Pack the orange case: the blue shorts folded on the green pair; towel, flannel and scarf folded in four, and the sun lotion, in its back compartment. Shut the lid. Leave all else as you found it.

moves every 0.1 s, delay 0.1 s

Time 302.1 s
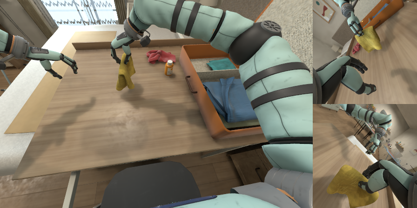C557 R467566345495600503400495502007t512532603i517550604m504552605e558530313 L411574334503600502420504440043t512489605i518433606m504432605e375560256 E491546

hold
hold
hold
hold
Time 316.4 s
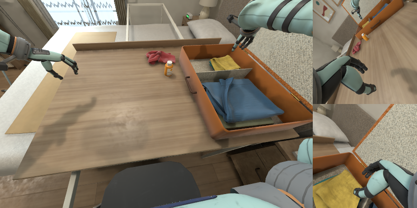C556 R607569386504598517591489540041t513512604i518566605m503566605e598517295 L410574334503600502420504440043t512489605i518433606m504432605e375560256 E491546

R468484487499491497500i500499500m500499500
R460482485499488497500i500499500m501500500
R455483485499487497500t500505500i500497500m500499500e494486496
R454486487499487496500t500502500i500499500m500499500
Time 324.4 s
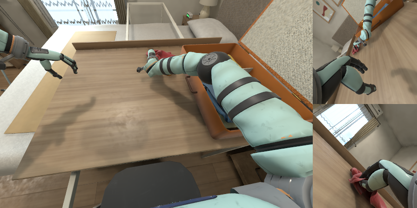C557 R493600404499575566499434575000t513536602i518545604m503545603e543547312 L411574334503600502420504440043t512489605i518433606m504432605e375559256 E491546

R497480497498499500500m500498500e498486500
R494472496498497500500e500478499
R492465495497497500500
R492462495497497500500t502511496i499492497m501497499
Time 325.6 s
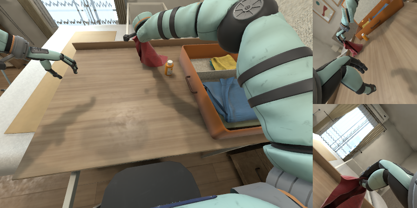C557 R480560400491581557487442580000t513536603i518545605m504545604e543520309 L411574334503600502420504440043t512489605i518433606m504432605e375560256 E491546

R490463494498495500500m500496498
R490463493498496500500
R491463491497496499500
R492463489496496499500e492488493
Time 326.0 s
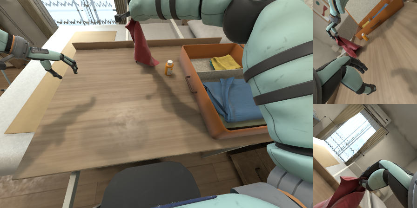C557 R474542397487584553480445581000t513536603i518545605m504545604e542512306 L411574334503600502420504440043t512489605i518433606m504432605e375560256 E491546

R494464487496497499500e492487492
R495464484496497499500
R496465482495497499500
R496466481495498499500
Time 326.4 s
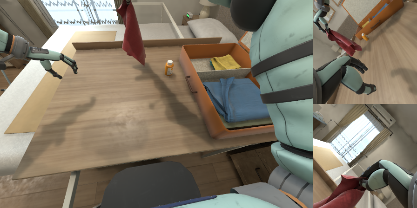C557 R471527391486587547475451584000t513536603i518545605m504545604e540506302 L411574334503600502420504440043t512489605i518433606m504432605e376559256 E491546

R497468479496498499500
R497469477496497499500
R498469476496497498500
R499470475496497498500
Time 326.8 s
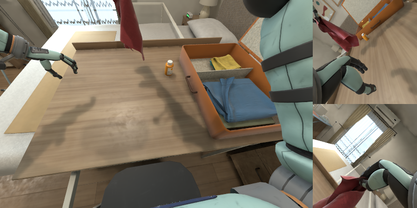C557 R469515383486590541472456585000t512536603i518545605m504545604e540502299 L411574334503600502420504440043t512489605i518433606m504432605e375559256 E491546

R500471475496498499500
R501477480496498499500
R501484486
R501491493
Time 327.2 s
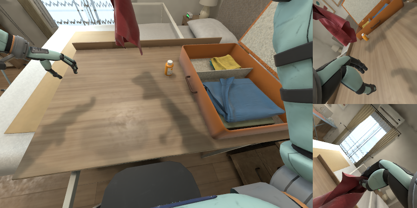C557 R468504373487592536468462587000t512536603i518545605m504545604e539496295 L411574334503600502420504440043t512489605i518433606m504432605e375560256 E491546

hold
hold
R502499498
hold
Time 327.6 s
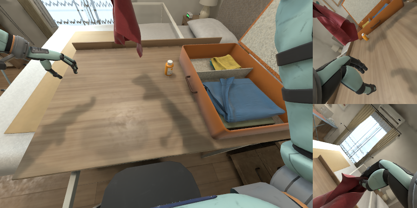C557 R468504373487593536468462587000t512536603i518545605m504545604e539496295 L411574334503600502420504440043t512489605i518433606m504432605e376560256 E491546

hold
hold
hold
hold
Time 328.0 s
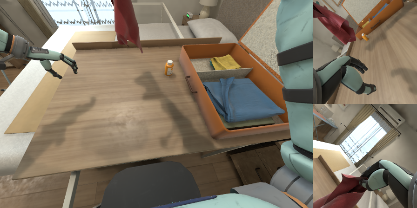C557 R468503373487592536468462587000t512536603i518545605m504545604e539496295 L411574334503600502420504440043t512489605i518433606m504432605e375560256 E491546

hold
hold
hold
hold
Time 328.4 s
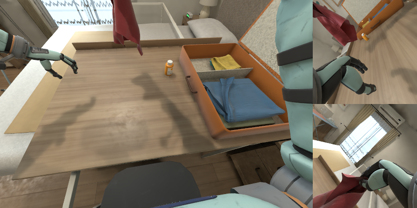C557 R468503373487593536468462587000t512536603i518545605m504545604e539496295 L411574334503600502420504440043t512489605i518433606m504432605e375560256 E491546

hold
hold
hold
hold
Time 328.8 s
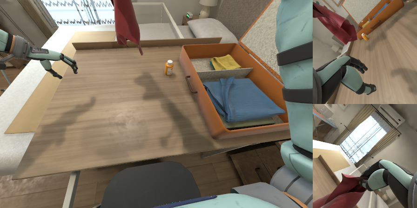C557 R468503373487592536468462587000t512536603i518545605m504545604e539496295 L411574334503600502420504440043t512489605i518433606m504432605e375560256 E491546

hold
hold
hold
hold
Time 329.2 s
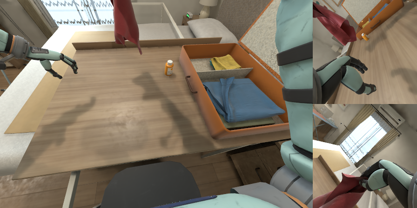C557 R468503373487592536468462587000t512536603i518545605m504545604e539496295 L411574334503600502420504440043t512489605i518433606m504432605e375560256 E491546

hold
hold
hold
hold
